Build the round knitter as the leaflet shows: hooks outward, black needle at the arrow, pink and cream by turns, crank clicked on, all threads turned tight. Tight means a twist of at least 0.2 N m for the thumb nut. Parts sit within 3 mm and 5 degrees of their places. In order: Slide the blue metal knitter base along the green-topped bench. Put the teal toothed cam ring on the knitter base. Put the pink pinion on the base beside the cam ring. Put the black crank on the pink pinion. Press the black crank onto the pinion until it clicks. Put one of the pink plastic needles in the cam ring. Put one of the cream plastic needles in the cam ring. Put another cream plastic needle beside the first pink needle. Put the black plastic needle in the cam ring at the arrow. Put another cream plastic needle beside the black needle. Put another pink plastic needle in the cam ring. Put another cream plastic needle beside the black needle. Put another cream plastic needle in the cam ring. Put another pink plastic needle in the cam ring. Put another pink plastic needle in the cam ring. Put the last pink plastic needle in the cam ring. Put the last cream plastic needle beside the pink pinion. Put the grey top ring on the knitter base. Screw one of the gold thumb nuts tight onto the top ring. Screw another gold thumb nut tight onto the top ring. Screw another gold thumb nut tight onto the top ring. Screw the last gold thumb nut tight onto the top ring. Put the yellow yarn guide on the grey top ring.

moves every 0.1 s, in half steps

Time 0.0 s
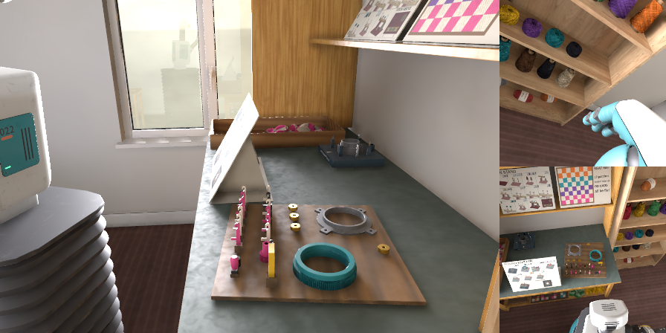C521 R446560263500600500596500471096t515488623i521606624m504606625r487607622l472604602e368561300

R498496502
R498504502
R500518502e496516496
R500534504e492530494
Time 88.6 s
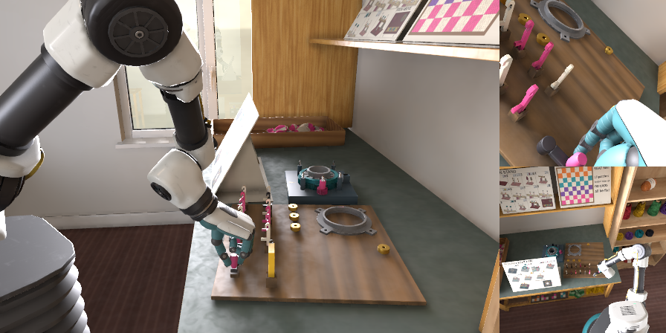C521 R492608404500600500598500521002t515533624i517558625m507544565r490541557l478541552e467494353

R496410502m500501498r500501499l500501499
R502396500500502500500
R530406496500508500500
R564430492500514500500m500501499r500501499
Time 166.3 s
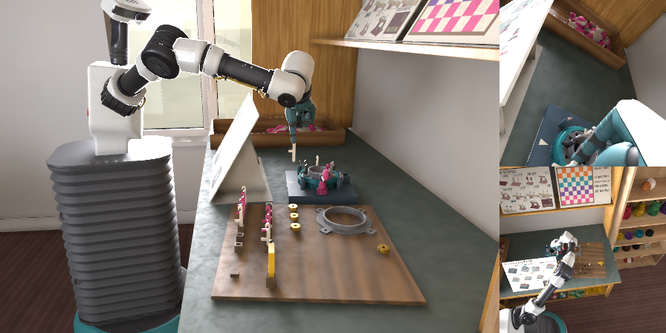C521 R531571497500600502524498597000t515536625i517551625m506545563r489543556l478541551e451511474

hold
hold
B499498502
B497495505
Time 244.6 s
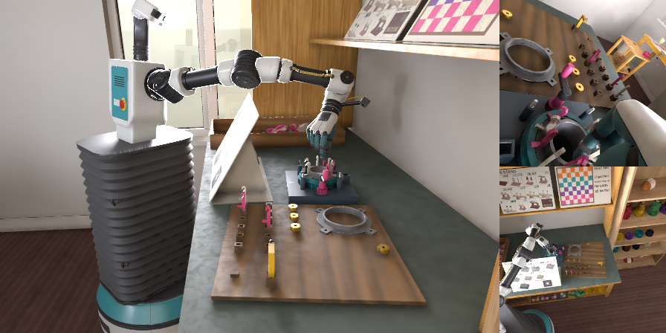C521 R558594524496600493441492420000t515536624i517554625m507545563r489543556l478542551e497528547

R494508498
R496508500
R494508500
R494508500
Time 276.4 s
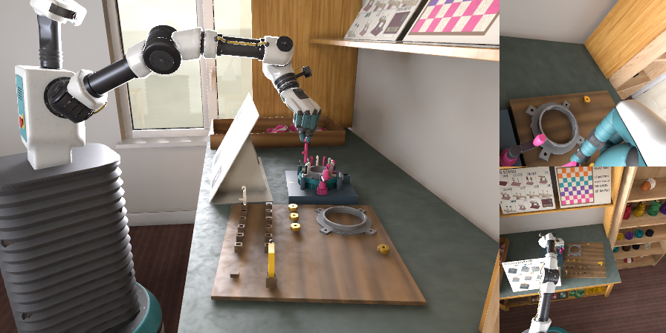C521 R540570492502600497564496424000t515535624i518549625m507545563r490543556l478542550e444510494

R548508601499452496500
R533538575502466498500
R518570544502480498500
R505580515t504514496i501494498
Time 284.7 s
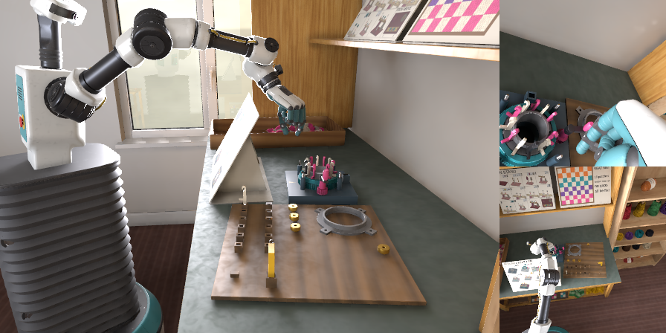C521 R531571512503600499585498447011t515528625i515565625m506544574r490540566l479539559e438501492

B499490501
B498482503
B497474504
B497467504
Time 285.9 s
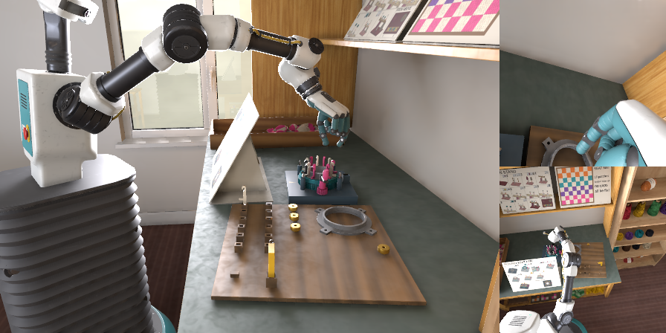C521 R557571482502600500587498451011t515528625i515565625m506544574r490540566l479539559e465501458

B496453506
B496457505
B497462505
B497469504
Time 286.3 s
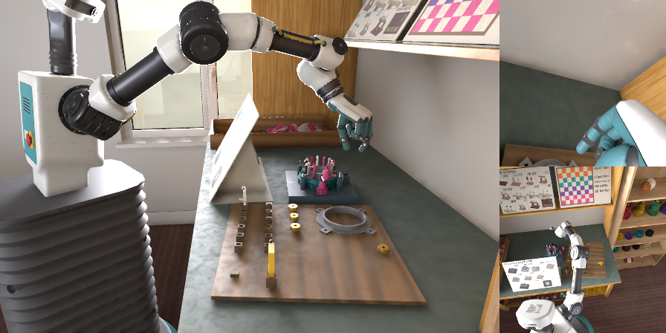C521 R567571472502600500588498452011t515528625i515565625m506544574r490540566l479539559e476501446

B498476503
B498483502
B499490502
hold
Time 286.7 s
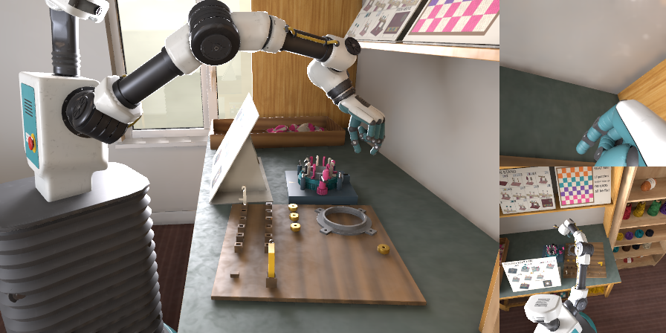C521 R573571466502600500588498453011t515528625i515565625m506544574r490540566l479539559e481501440

hold
hold
hold
hold
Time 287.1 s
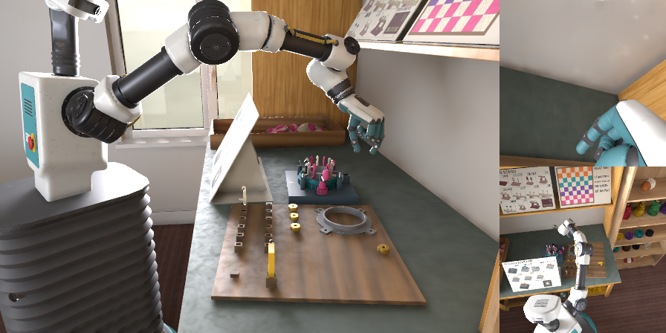C521 R572571466503600499588497453011t515528625i515565625m506544574r490540566l479539559e481501440

hold
hold
hold
R468500505500496500500
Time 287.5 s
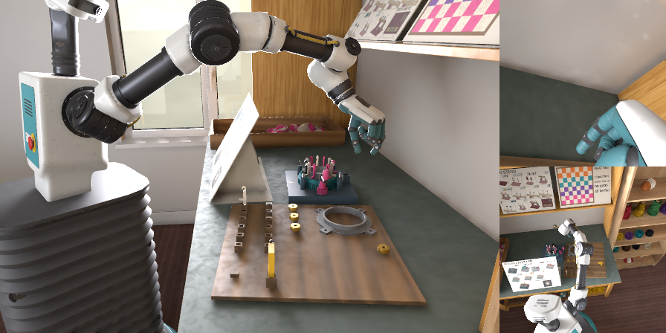C521 R573571466502600500588498453011t515528625i515565625m506544574r490540566l479539559e481501440

R439506509500490500500
R405512514500484502500
R387516518500482502500
R378518521500482502500
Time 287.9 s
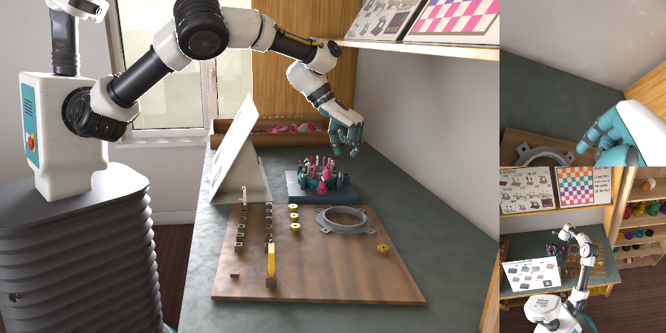C521 R558574468502600500592498461011t515528625i515565625m506544574r490540566l479539559e475497430

R374520522500482502500
R376520522500482502500
R376522522498482502500
R374522524498482502500
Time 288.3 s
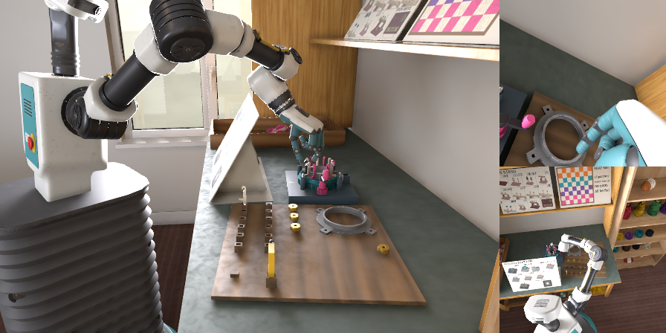C521 R534578472502600500596498472011t515528625i515565625m506544574r490540566l479539559e469499417

R374520524498482502500
R374520524500482502500
R376524522500482502500
R382532521500484502500
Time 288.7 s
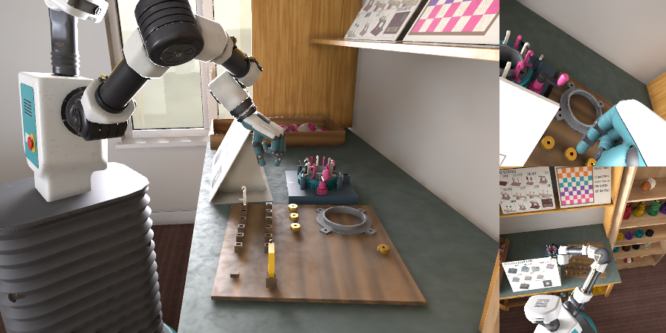C521 R510583476501600500599499484011t515528625i515565625m506544574r490540566l479539559e466499412

R394548522498486502500
R429570516498492502500
R465588510
R489582505
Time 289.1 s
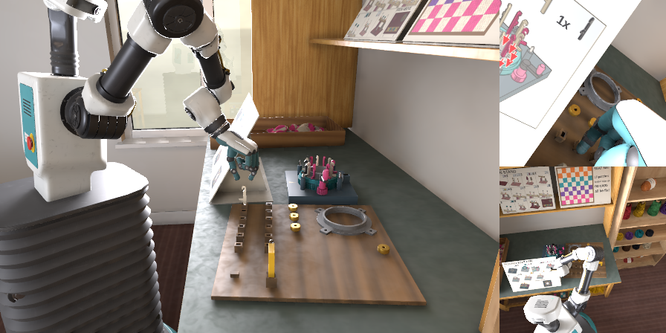C521 R495596479501600499600499490012t515528625i515565625m506544574r490540566l479539559e466487430

R496562502
R496532502
R496510500
hold
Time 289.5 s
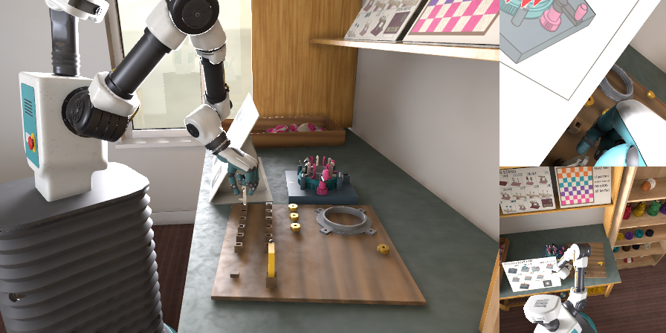C521 R495604479500600500600500490012t515528625i515565625m506544574r490540566l479539559e470487445

hold
hold
hold
hold
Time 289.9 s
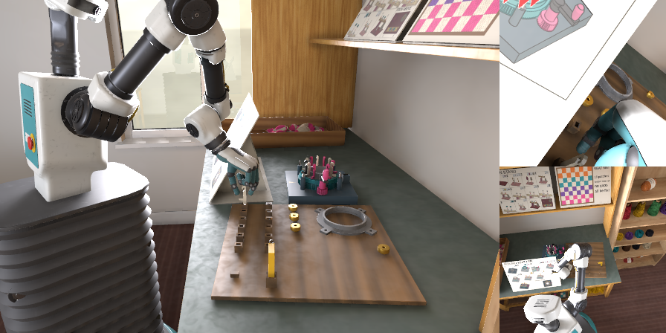C521 R495604479500600500600500490012t515528625i515565625m506544574r490540566l479539559e470487444

R498498504
hold
hold
hold
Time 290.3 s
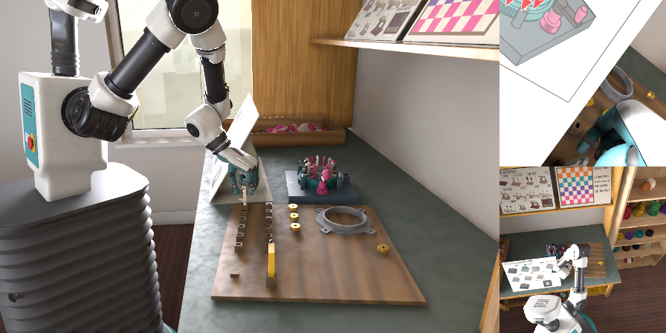C521 R496604479500600500600500490012t515528625i515565625m506544574r490540566l479539559e470487445

hold
Rt500506500i500495500
hold
Rt500506500i501495500
Rt500505500i501494500
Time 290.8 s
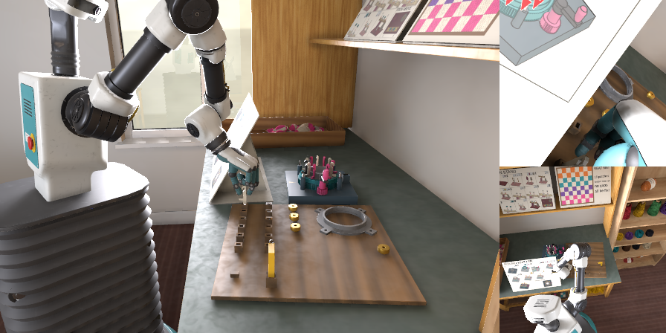C521 R496604479500600500600500490003t515534625i516560626m506544574r490540566l479539559e470487445

Rt500505500
Rt499505500i500494500
Ri500497500
Rt501504498i501495498
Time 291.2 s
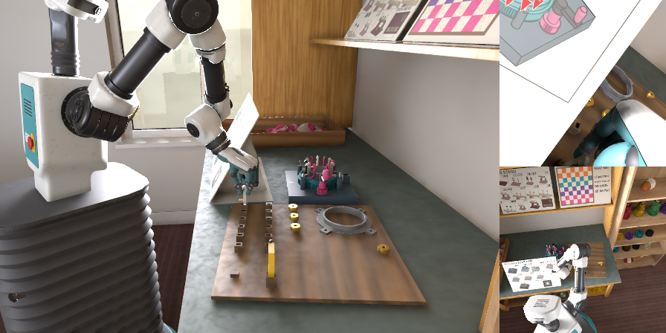C521 R496604479500600500600500490000t515537625i516557626m506544574r490540566l479539559e470487445

Rt502508497i502490496m500500497r500501498l500500498
Rt502512496i502488495r500500497l501500497
Rm500500497r500500497
Rt501512496m500500497r500500497l501501498
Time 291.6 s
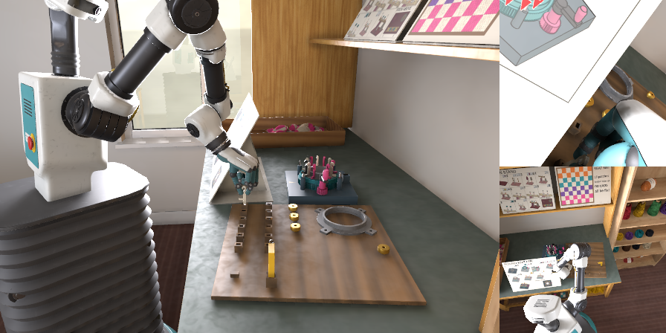C521 R496604479500600500600500490000t515538624i516556625m506544571r490540563l479539556e470487445

Ri502489496m500500497r500500497l500500498
Rm500500497l500500498
Rm500500497r500500497l500500498
hold
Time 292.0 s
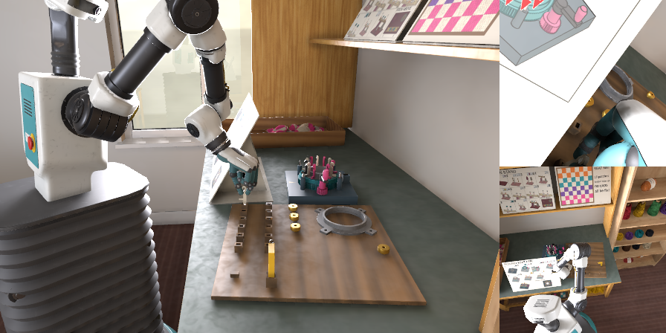C521 R496604479500600500600500490000t515538624i516556625m506544567r490540559l479540554e470487445

R496492502m500500497r500501497l500501498
R496486502
R496480502m500500497l500501498
R496476500r499501499
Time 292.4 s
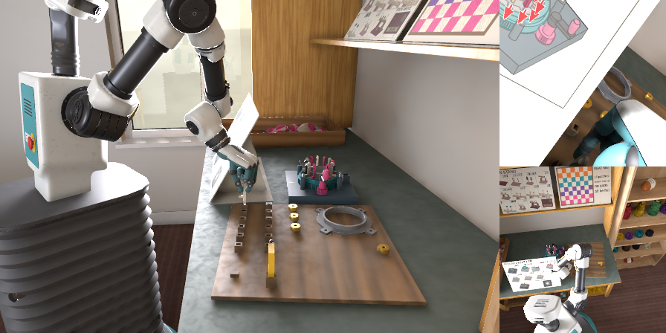C521 R496602480500600500600500490000t515538624i516556625m507544564r490541557l478541552e469486443

R496472500
R496464502
R498442502m500501499r500501499l500501499
R500420502
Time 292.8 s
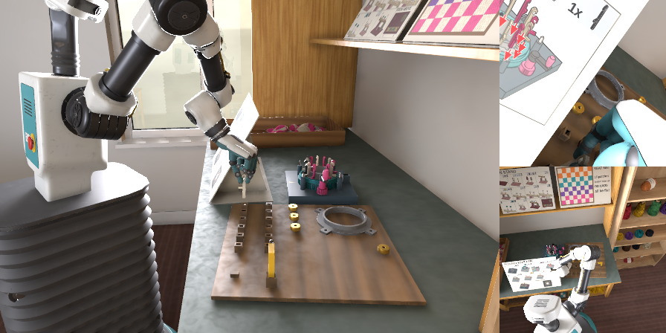C521 R496594480500600500600500490000t515538624i516556625m507545563r490542556l478542551e466487432

R502398498500506500500
R508390495500514500500
R521414488500536500500
R536450480500556500500
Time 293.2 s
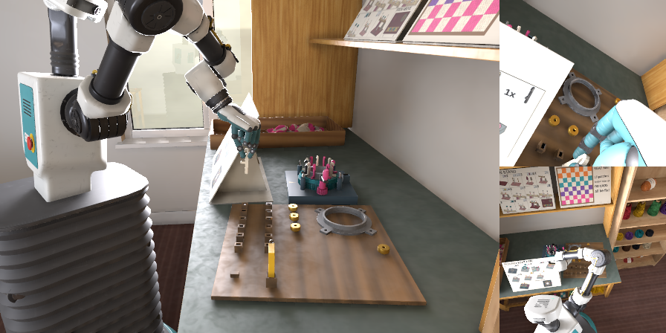C521 R498576477501600500597499475000t515538624i516556625m507545563r490542556l478542550e457486418

R541482473498568500500
R539494472498570500500
R533498470500570500500
R527496473500570498500
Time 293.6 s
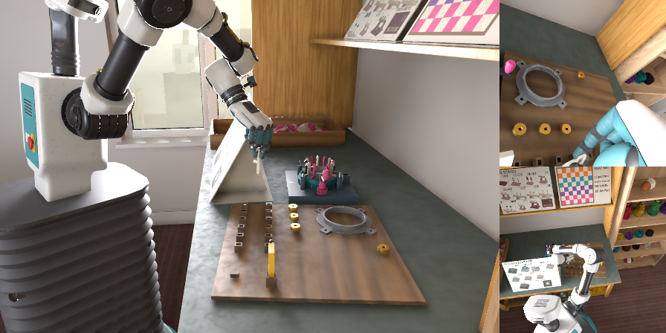C521 R506575472500600500575500434000t515538624i516556625m507545563r490542556l478542550e460484427

R521496476498570498500
R516496478498570498500
R514498482498570500500
R512498485498570500500
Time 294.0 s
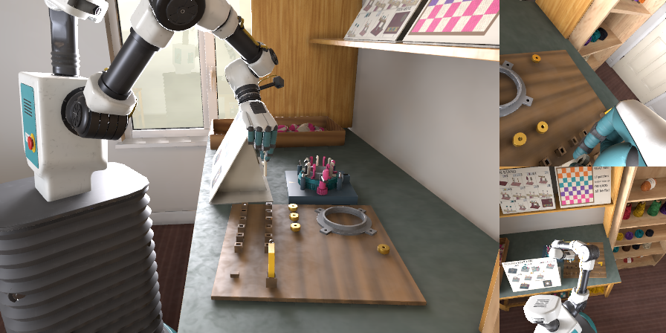C521 R510575468500600499542499409000t515538624i516556625m507545563r490542556l478542550e465485434

R509498489498572500500
R507496493498572500500
R506496499498570500500
R506496503498570500500
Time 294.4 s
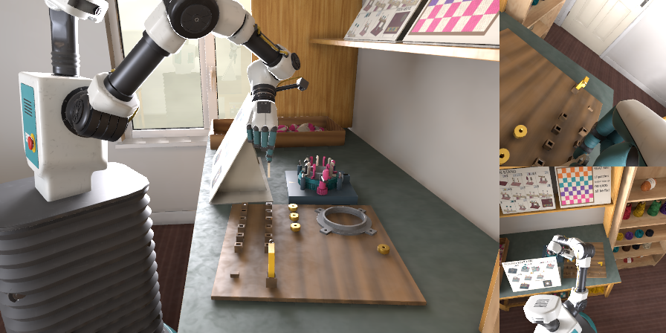C521 R512575466499600497490497401000t515538624i516556625m507545563r490542556l478542550e471488440

R507498507500570498500
R509498509500570500500
R511496513500570500500
R516496516498570500500
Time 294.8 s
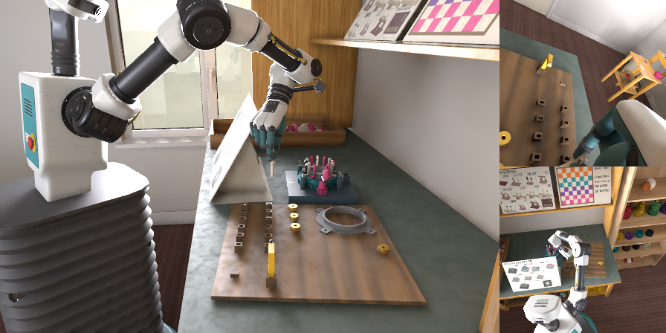C521 R514575469498600497445497417000t515538624i516556625m507545563r490542556l478542550e477494443

R519496522498570500500
R523498524500570502500
R527498525500570500500
R533498525500570500500
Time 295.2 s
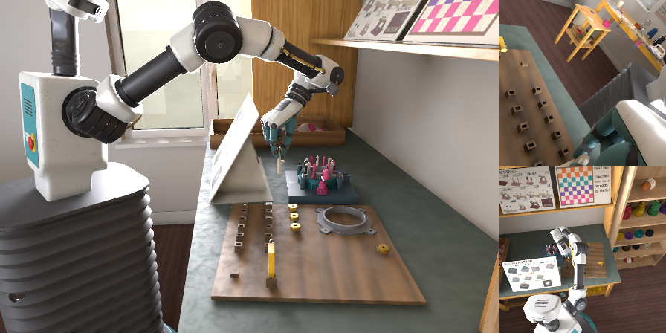C521 R520575473496600498413495451000t515538624i516556625m507545563r490542556l478542550e482501447

R535496528500570500500
R538496532500570502500
R536498536500570500500
R536498538500570500500
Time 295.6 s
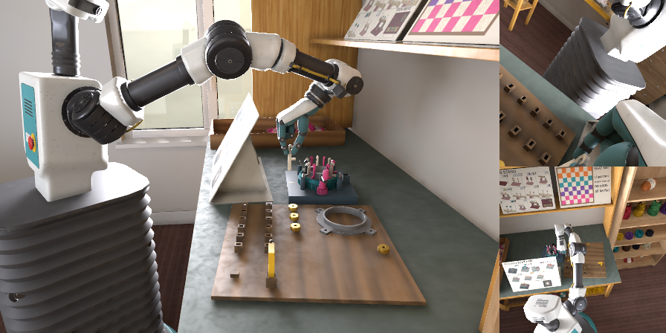C521 R527575480494600499400494496000t515538624i516556625m507545563r490542556l478542550e487509450

R537498540500570500500
R535496542502570500500
R535496544502570500500
R535496544502570500500
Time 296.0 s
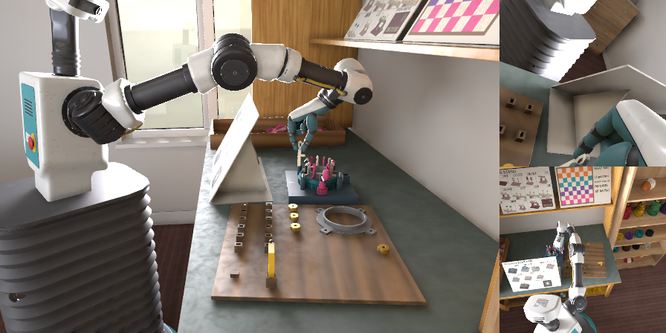C521 R535575488494600502409493542000t515538624i516556625m507545563r490542556l478542550e490516451

R537498544502570500500
R537498544502572500500
R537496540502572498500
R534496539500572498500
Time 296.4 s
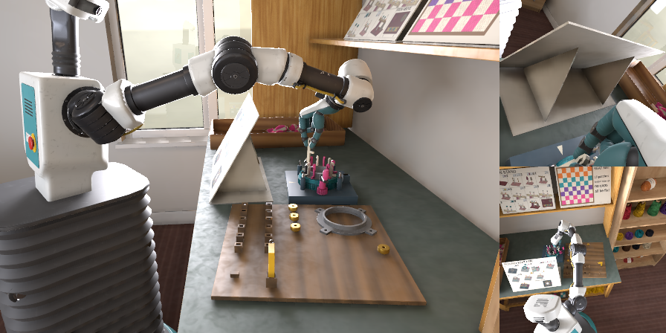C521 R543575496495600505439493579000t515538624i516556625m507545563r490542556l478542550e491517450

R532496537502570498500
R530498533502570500500
R529502529502570498500
R527510525502570498500
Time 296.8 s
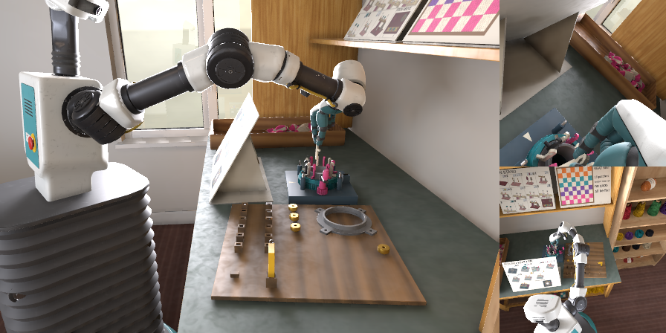C521 R550576502497600507481493598000t515538624i516556625m507545563r490542556l478542550e489513444

R520534518502558498500
R513558511502544498500
R507568505500526498500
R500560504
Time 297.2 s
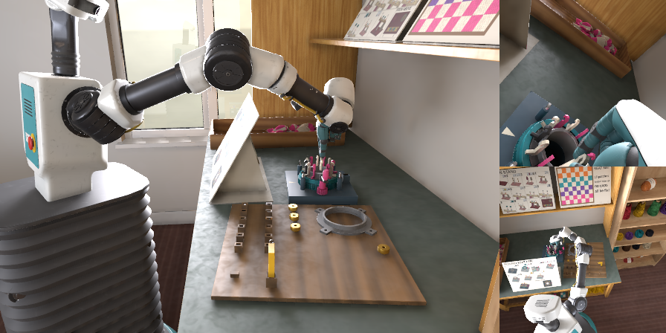C521 R553587504499600508508492599000t515538624i516556625m507545563r490542556l478542550e488514440

R496534500
R496512500
hold
R496496500500500498500
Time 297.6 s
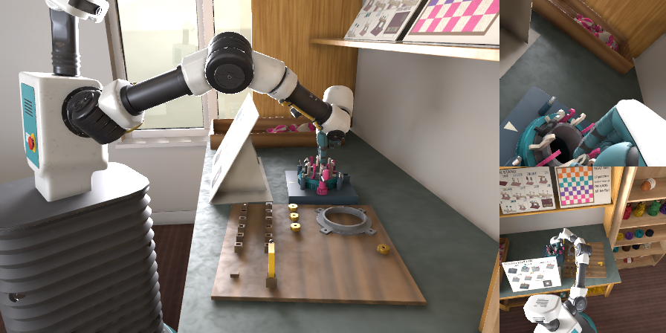C521 R553590504500600508508492599000t515538624i516556625m507545563r490542556l478542550e489515441

hold
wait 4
R494494499
hold
Rt503511496r500501500
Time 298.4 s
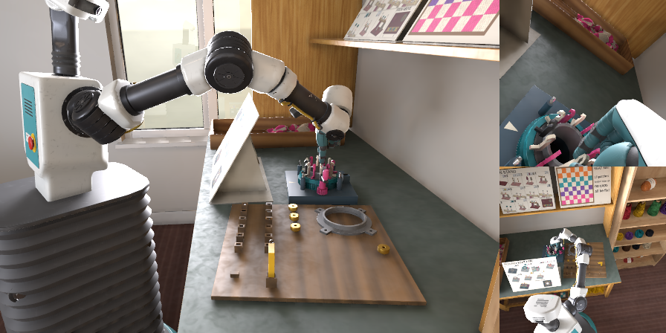C521 R553590504501600508508492599000t515538624i516556625m507545563r490542556l478542550e489515440

hold
hold
R498498500498500500500
R498502502496502500500
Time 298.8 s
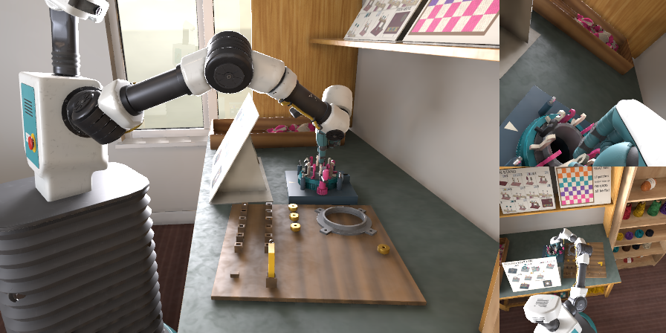C521 R553590504500600508508492599000t517538624i516556625m507545563r490543556l478542550e489515440

R498506504
R498508504496500498500
R498508502498500498500t500511496
R496508500
